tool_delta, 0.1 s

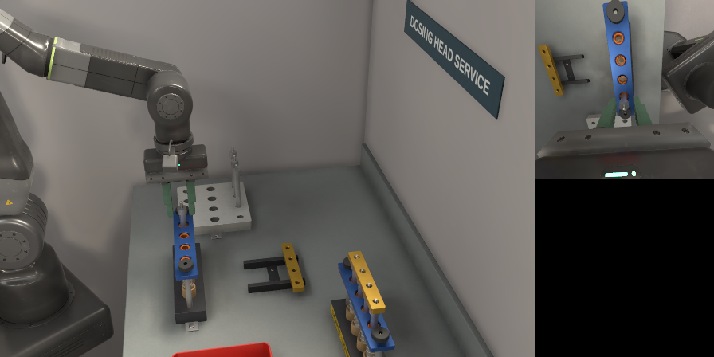R -177 663 1005, 0 100 0, -99 0 -15, 29. Camera 809, -1 51 86, 100 2 0

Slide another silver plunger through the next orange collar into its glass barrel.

R499500480
